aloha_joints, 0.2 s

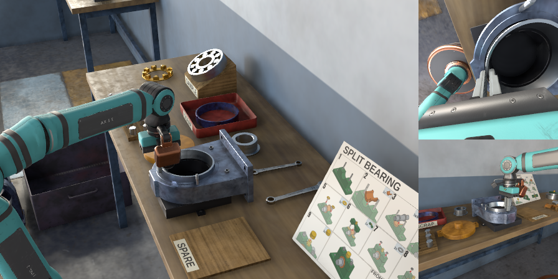R joints -14 -19 117 0 82 119, 446 96 112, 0 0 -100, 97 -25 0, 7. Camera -222 -1222 1054, 46 73 -50, 83 -56 -5
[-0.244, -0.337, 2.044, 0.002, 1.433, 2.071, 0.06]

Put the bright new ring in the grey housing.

[-0.247, -0.337, 2.053, 0.000, 1.426, 2.076, 0.00]
